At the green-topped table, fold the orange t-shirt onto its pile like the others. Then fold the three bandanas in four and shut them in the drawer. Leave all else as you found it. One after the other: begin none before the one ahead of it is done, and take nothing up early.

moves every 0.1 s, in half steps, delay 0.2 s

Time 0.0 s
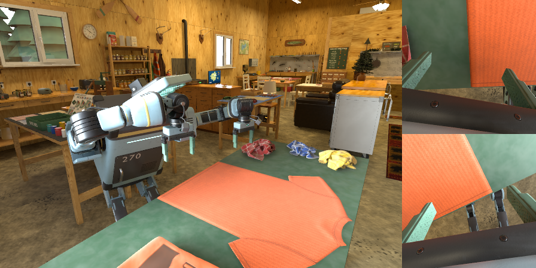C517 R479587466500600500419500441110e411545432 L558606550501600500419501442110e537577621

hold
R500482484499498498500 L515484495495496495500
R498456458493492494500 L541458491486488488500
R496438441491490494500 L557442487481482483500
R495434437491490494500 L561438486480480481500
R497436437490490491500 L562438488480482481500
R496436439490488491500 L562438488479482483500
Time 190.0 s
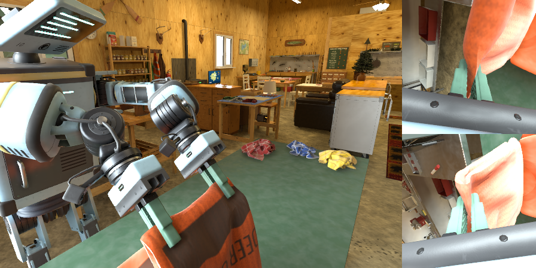C517 R488565322556570456444571543008e382510339 L514565355556571456444571543008e474523456

R470532524e481528475 L470532524500500498500
R470532522500500498500e481532477 L472532522499500498500
R472532522499500498500e480534479 L473532520
R472536524499500498500e480552479 L472536522499500498500
R472536522499500498500e478568478 L472536522
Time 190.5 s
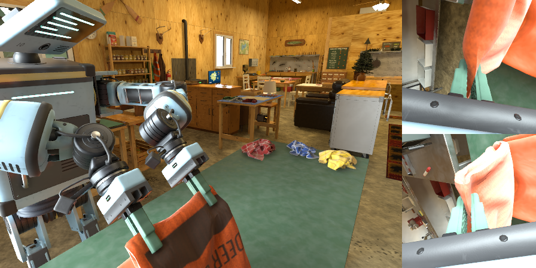C517 R479574328556570456445571543008e377515333 L505574362556570456445572543008e477526462

R473532520e478570482 L472530522499500498500
R472534522499500498500e479570487 L472534522499500498500
R472534522497500497500e478568490 L470536522499500498500
R472532522497500497500e479562495 L472532522499500498500
R472534522499500498500e478560497 L472532522499500498500
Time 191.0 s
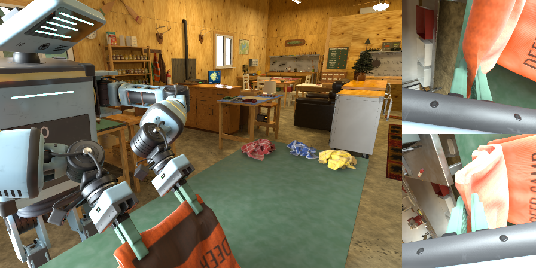C517 R471584335558568455446573542008e370536328 L497584369558568455446573542008e479532468

R472536522499500496500e477562501 L472536522497500495500
R470538522497500495500e477564503 L472538522497500495500
R470536522495500495500e476562507 L472536522497500495500
R472538522495500495500e477562509 L472538524497500495500
R472534522497500495500e475558510 L472536522495500495500
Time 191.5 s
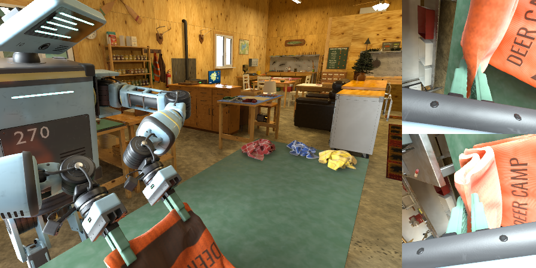C517 R463593341559566454448575541008e365549328 L490593374559566453448575541008e479536470

R470538522497500495500e474556514 L470540522497500495500
R472536522495500495500e473552516 L471536520497500495500
R472538522497502495500e473552518 L472536522495500495500
R472538522497500495500e473552518 L472540524
R472538522495500495500e471550520 L472538522497500495500
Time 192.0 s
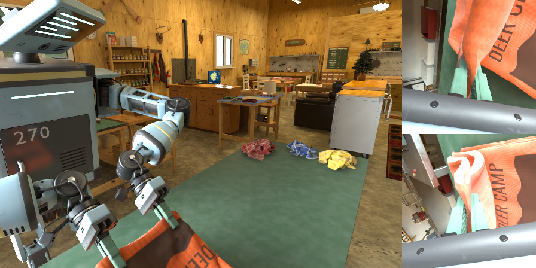C517 R455603347562561451451579538008e358565331 L482603380562562452452579538008e479544472

R472538524495500495500e470548522 L470538522495500495500
R472538524497500495500e468546523 L470538522495500495500
R470542522497500495500e465548527 L472540522497500495500
R472540522495500495500e464546528 L472540522496500493500
R472540522495500495500e464544530 L470542522
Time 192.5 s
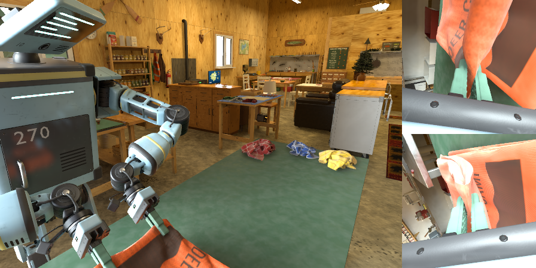C517 R447615354565557449455582535008e348581338 L473615387565557449455582535008e476554474

R472536522497500495500e464540530 L473538520497500495500
R482522514499500496500 L485522513
R495508505 L495506505
hold
hold
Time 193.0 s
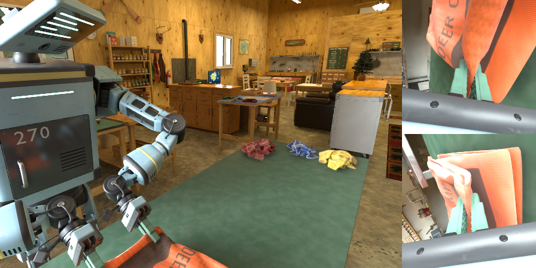C517 R441624358567553448458585533008e341589344 L467624392567553448458585533008e474561474

hold
hold
L500500500
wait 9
R495510505e488514514 L495510505498500500500
R487518509e477526525 L487520509
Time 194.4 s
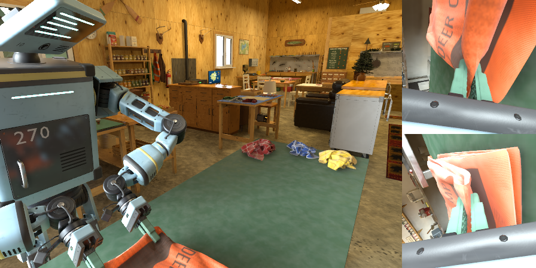C517 R441624358567553448458585533008e341589344 L467624392567553448458585533008e474561474

R485524511e474530531 L485524513
R486520509500500500504e476526529 L487520509500500500504
R493512504e482518522 L493514504
R498508501500500502513e489512518 L498508501500500500517
R503500497e497510514 L500502498
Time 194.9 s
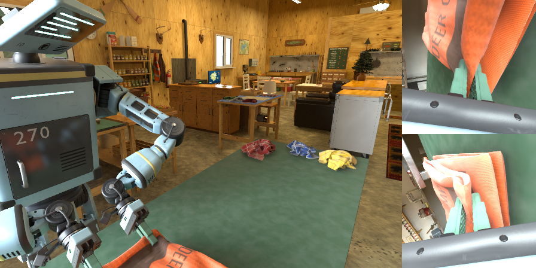C517 R438628360567553448458585533011e336594350 L465628394567552447459585532012e472564474

R502500499501500502515e495510511 L500504500503500503515
R503496497e498508510 L502498499
R500502500503500503508e496508509 L500504500503500505509
R500498498e497508512 L500500500
R498500500e495510513 L498504501
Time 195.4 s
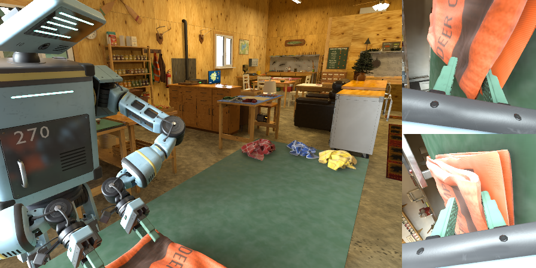C517 R439625359567552447459585532042e334597353 L466625393568551447460586531042e472563474

Re495510513
R495502503 L493504504
R480502514503502505500e482514522 L480506516505500505500
R467504525504500507500e471520536 L467508527506500508500
R462504528506500510500e468520540 L461508532508500510500
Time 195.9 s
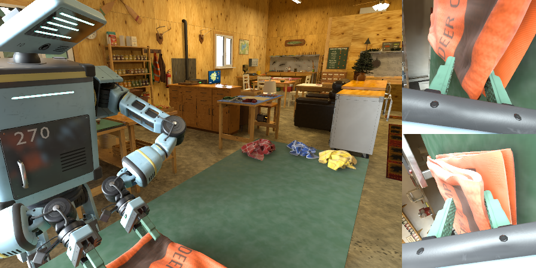C517 R439625360567553448458585533044e333599356 L465625393567552448459585532044e473562474

R462504528508500510500e473518537 L461506532509500513500
R464502528510500511500e477512525 L464506530509500513500
R464502528510500511500e484506515 L464506530509500513500
R465500527508500510500e486502509 L464504530509500513500
R467498525508500510500e490502508 L464502528510500511500
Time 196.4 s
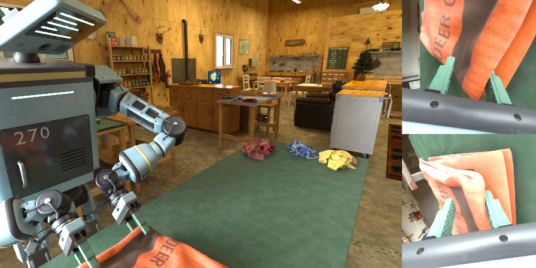C517 R429625367562562452451579538044e325604365 L456625401562561451452579537044e473563476

R478488515507500512500 L477490519510500511500
R490478508509500513500 L490478508509500513500
R498470501509500513500 L498470501509500513500
R498472501509500513500 L498474501509500513500
R498472501509500513500 L498472501509500513500
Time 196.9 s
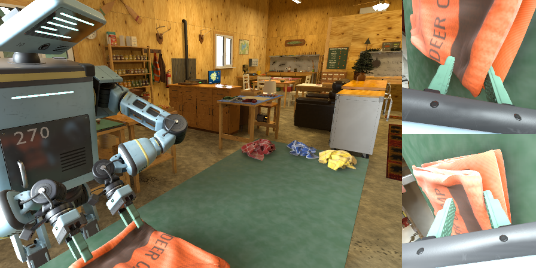C517 R423622372555571457443570544044e325604366 L450622406555571457444570543045e474562478

R497472503509500513500 L497472503509500513500
R497472503510500511500e532496497 L497472503509500513500
R498474501508500510500e530494495 L497474503510500511500
R500486502504500507500 L498484501
R500496502 L500494500501500502500
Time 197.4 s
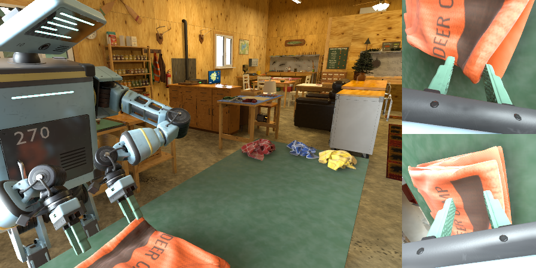C517 R422613373546581464436558550044e334604366 L449613406546581464436558550045e477554479

hold
hold
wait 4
R499500498500500502506 L498500500500498502505
R496492493498490508500 L500492500498490508500
R493482488497478512505 L502480500497480512506
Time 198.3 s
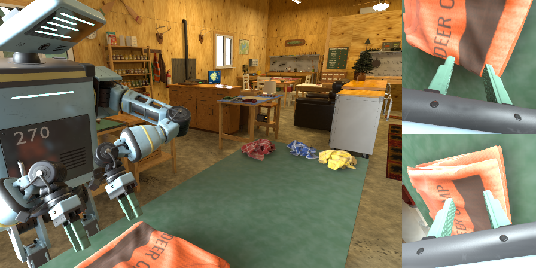C517 R422612373545582465435557550045e335603366 L449613406545582465435557550045e478554479

R491478486496474516500 L502476500496474516500e501492496
R489480485496474518505 L500476498496472518505
R490480483496474516500 L500476498496474516500
R489480485496474516505 L500476500496474516505
R487478485496474518500e512476466 L500476500496474518500
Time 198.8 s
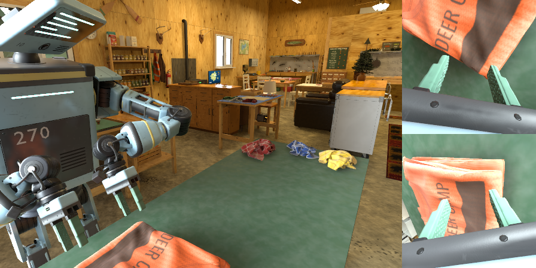C517 R420608369541587471420549533060e337600360 L449607406541586471419549533060e478553479

R489478485496474516505e513476464 L502476500496474516505
R489478485496474516500e512476468 L500476500496474516500
R487482485496474518505e513474464 L500476500498474518505
R490478483496474516500e513458447 L502472499496474516500
R490480483496474518505e510448441 L500476500496474516505
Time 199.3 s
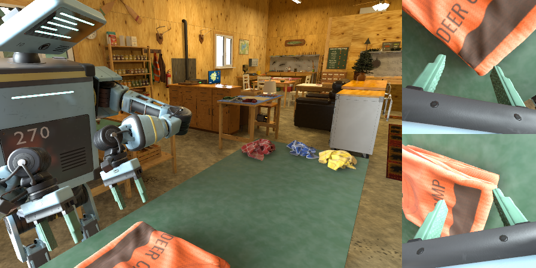C517 R417601365533592477407535507075e341593349 L449599406532592478407535507075e478552479

R490478483496474516500e509446445 L500476500496474516500
R490478483498474516504e506448450 L500474498496474516504
R492482484499474514500e504450456 L501474494499472514500
R498480481500472510504e502448457 L502468490502472511504
R501482480502470511500e499448461 L505470489502472511500e503476480
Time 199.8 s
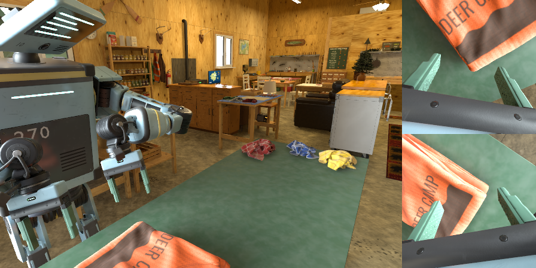C517 R414596360525595481404522485084e342581337 L449593406524595481404522485084e478552479

R501482480503470511504e498448465 L505470489502472511504e506462483
R503480480502472511500e498446467 L504466491502472511500e506454483
R501482480502472511505e499448469 L502468490502472511505e506456483
R501480480502472511500e498448473 L503468488502472511500e506456485
R501480480502472511504e497450477 L505468489502470511504e503458486
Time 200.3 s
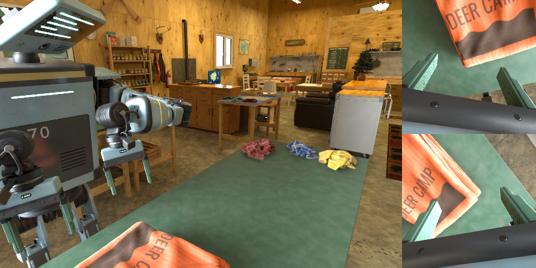C517 R414590355519597488410512459097e342567326 L450584403519598489410512459097e479545474

R501480480502472511500e499450479 L505466489502470511500e501466488
R499482477502470511504e498452481 L505468489502472511504e501470488
R501482480502470511500e500452484 L503468488502472511500e499474487
R499480479502472511505e501454486 L503468488502472511505e499480487
R501480480502472511500e504464491 L503468488502472511500e498474489
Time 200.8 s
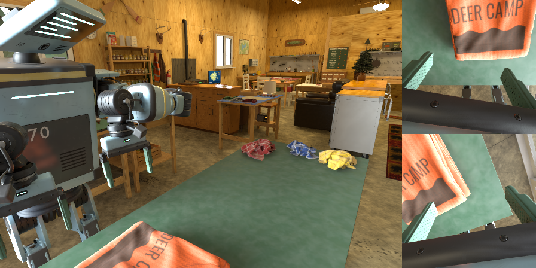C517 R414585349511599494423505436105e342553319 L451575400511599494423505436105e480534471

R501482480502474511500e506470493 L502472490502474509500e499466494
R501488488501484506500e503480497 L501480494501484504500e499474498
R499498496 L500494498500494502500e500492500
hold
hold
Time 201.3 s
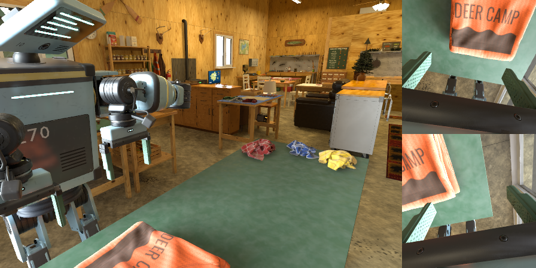C517 R414581345504600497438500421110e343543317 L452568397505600497438500421110e479527468

R496520524500500500487 L491530510502500500487
R493542548501500502475 L480562522501500502475
R492552558 L477576527501502504500
R494548558501500502478 L479572528501500502477
R492550558503500503500 L477574525503500503500
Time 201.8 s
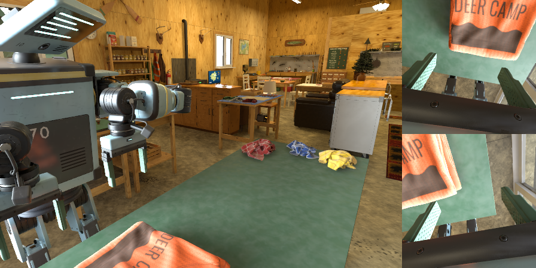C517 R413587351503600497438500422087e344546318 L449577400503600498439500421089e480531470

R493550556503500503487 L475574525503500503487
R491550553 L475572525501500502500
R493550554501500502500 L477572525501500502500e496534516
R495554548 L476570523e495532511
R496558540 L477568519
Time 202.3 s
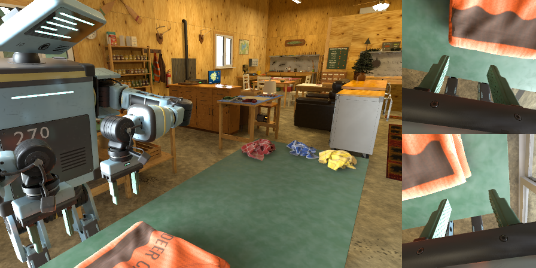C517 R411602368500600499438500421059e350557323 L442599408500600500438500421060e479545475

R497562536 L477568519
R498560534 L477566519
R498558534e506526518 L475568517
R498560533 L478568515
R499566520 L487570511
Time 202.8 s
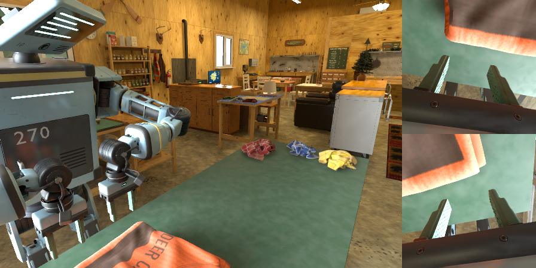C517 R410617377500600499438500421059e352565328 L436616413500600500438500421060e478553477

R499572506 L495572505
R500572500 L500572500e488528499
R500568500 L500568500
R500540500 L500542500
R500512500
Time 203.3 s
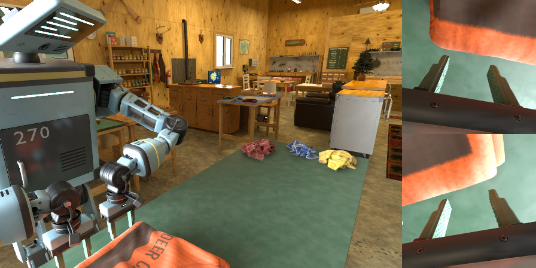C517 R410636381500600499438499421059e351573333 L434636415500600500438500421060e474563478

R500500500
hold
R500500498 L500500498
R508500494 L508500492
R517500488 L518500486
R520500484 L520500484
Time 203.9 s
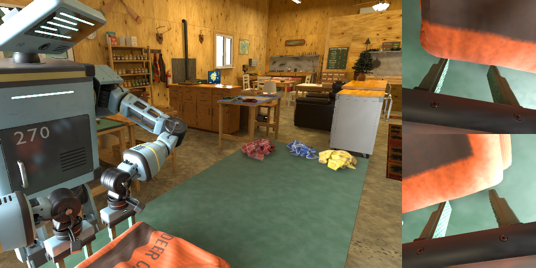C517 R410639381500600499438500421059e350575334 L434639415500600500438500421060e473565478

R520500484 L520500484
R520500484 L521498482
R520500484 L523500483
R522500485 L521500482
R522500485 L521500482
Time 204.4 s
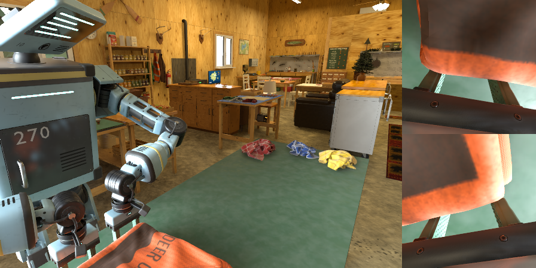C517 R415639377500600500438500421059e352574334 L439639411500600500438500421060e473564477

R520500484 L523500483
R520500484e511488498 L522500485
R520500484 L520500484
R520500484 L520500484
R520502486502500500500 L520502484
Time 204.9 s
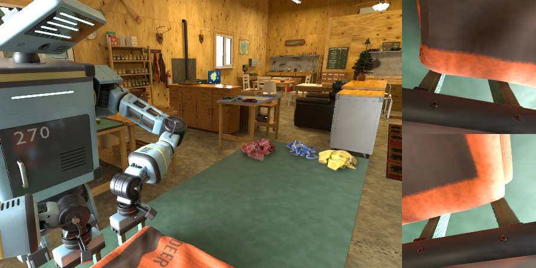C517 R421639373500600500438500421059e355572335 L445639406500600500438500421060e472563474

R520500484 L521500482
R521500482 L521500482
R520500484 L521500482e503492488
R522500485 L523500483e503490488
R520500486 L520500484
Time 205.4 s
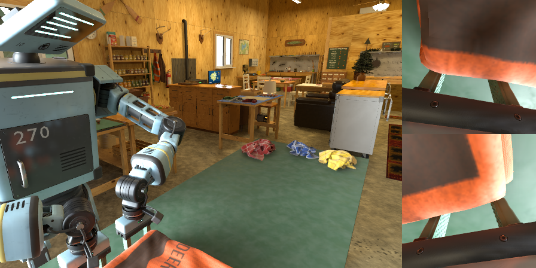C517 R426640369500600501438500421059e358571335 L450640402500600500438500421060e472562472

R513500491 L513500489
R503502497
hold
hold
hold
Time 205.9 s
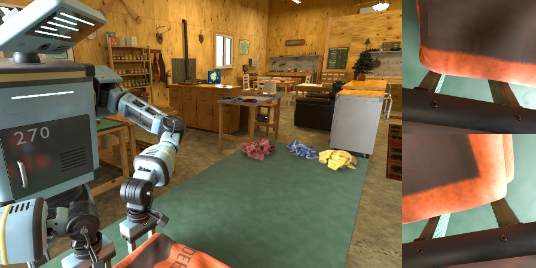C517 R430640366500600500438500421059e361571336 L454639399500600500438500421060e472561469

R483494510 L487494513
R469482519498498500500 L474482524498500501500
R469456509 L477456519
R478430490500500500500 L490430508500500500500
R484418480e485460468 L498418501
R482420479e487458470 L498420501
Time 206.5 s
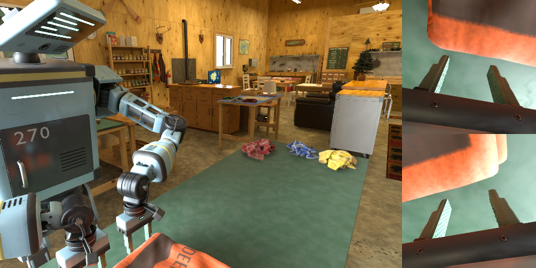C517 R424632368501600499439500421059e356568332 L450633402500600499438499421060e475558473

R482420481 L497420503
R482420481500500502510 L496418501500500500510e513456499
R484430473 L498420493e511456490
R486440466500500500515 L500418482502500500518e507458481
R486448464 L499420477e502462476
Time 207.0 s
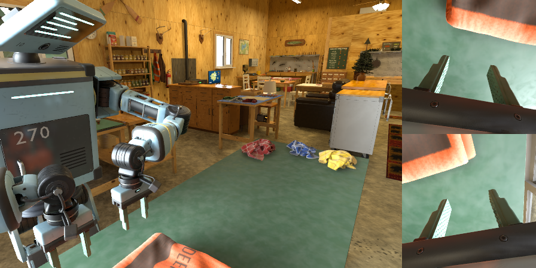C517 R420612363500600500439500421065e353559326 L450612403500600499438499421062e478549474

R489446462500500500510 L500418475500500500510e500458475
R488446464 L499420477
R486448466500500502510 L499420477500500500510
R488446464 L499418477
R488446464500500500510 L499420477500500500510
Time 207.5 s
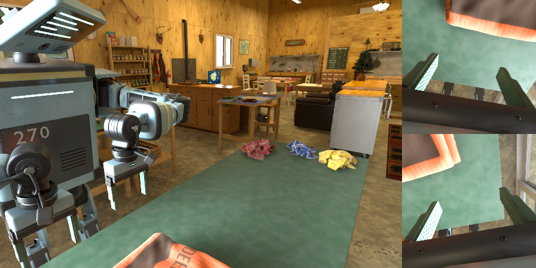C517 R416597353501600500439500421090e347551320 L449590397500600499438499421090e479538468

R488446464 L499420477
R488450466 L501424480
R493470480 L499454487
R498492493 L501486496
hold
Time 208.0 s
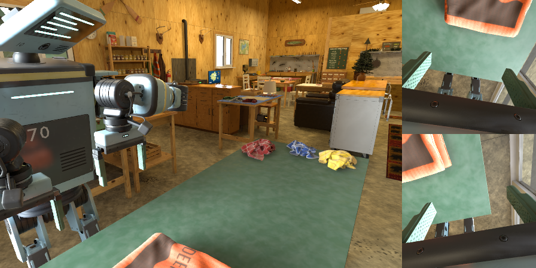C517 R412582344500600499439500421110e342543317 L449568391500600499438499421110e477527462

hold
R500498500
hold
B500502500
B500504500
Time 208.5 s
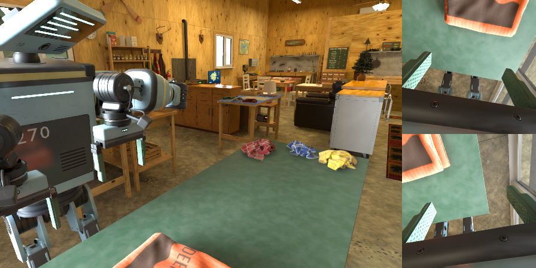C517 R412581343500600499439500421110e342543317 L449566390500600499438499421110e476526461

B499505500
B499506500
L498500500 B499508500
B499509500
B499511500
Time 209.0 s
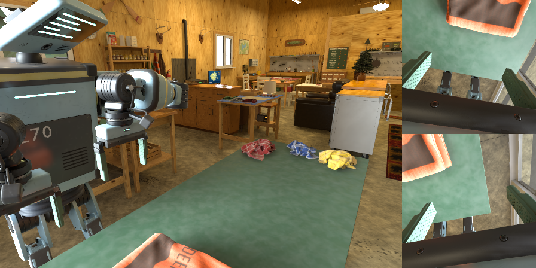C517 R413581345500600499439500421110e344543319 L451566393500600499438499421110e478526464

B499512500
B499513500
B499514500
B498516500
B498517500
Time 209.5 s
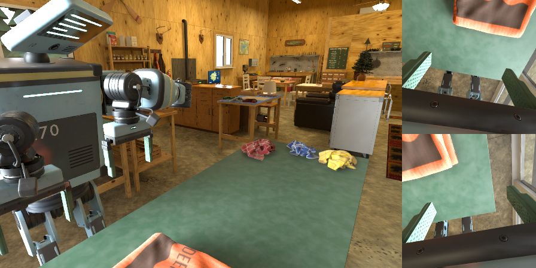C517 R416581350500600499439500421110e346543324 L454566397500600499438499421110e481526468

B498519500
B498520500
B498521500
B498522500
B498523500
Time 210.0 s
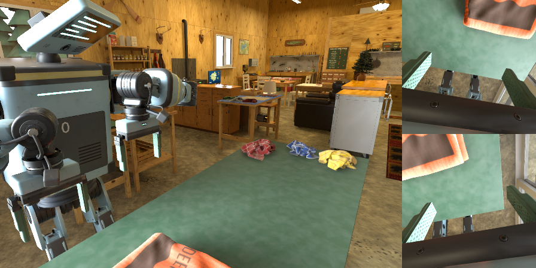C517 R422581358500600499439500421110e352543332 L459566406500600499438499421110e486526476

B498524500
B498526500
B497527500
B497528500
B497529500
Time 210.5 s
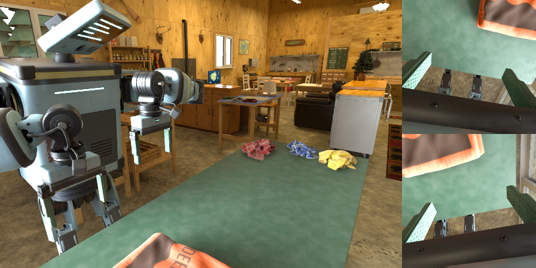C517 R430581370500600500439500421110e360543346 L467566418500600499438499421110e495526490

B497530500
B497530500
B497531500
B497533500
B497534500
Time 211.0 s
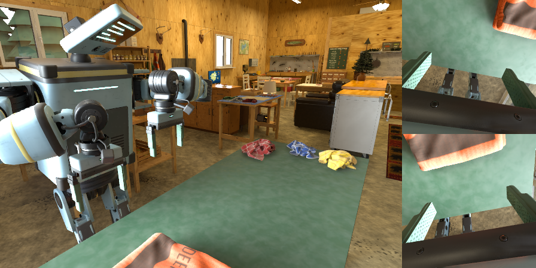C517 R438581384500600499439500421110e369543360 L475566432500600499438499421110e504526504

B497534500
B496535500
B496536500
B496536500
B497537500
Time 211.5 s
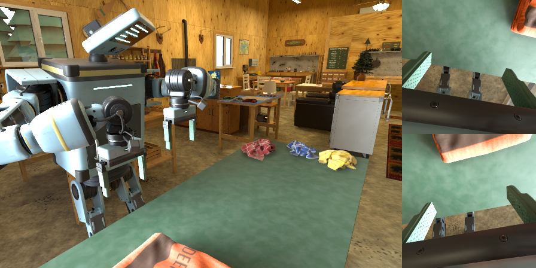C517 R448581400500600500439500421110e379543376 L486566448500600499438499421110e514526520

B497538500
B496538500
B496538500
B496539500
B496540500
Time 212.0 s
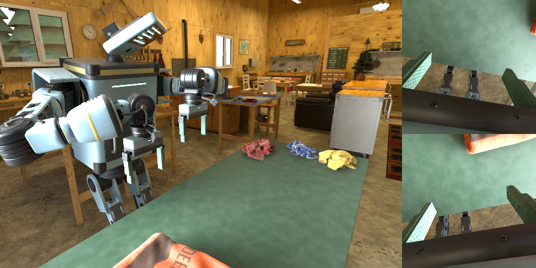C517 R459581416500600499439500421110e388543390 L496566464500600499438499421110e523526534

B496540500
B496540500
B496540500
B496540500
B496541500
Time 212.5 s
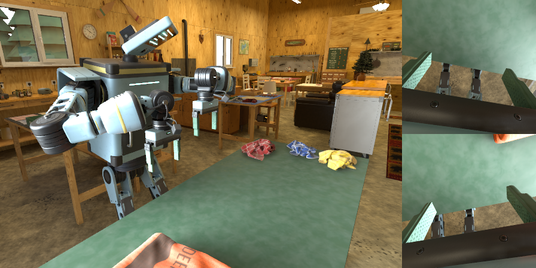C517 R470581435500600499439500421110e400543409 L507566482500600499438499421110e534526553

B496541500
B496541500
B496541500
B496541500
B496540500
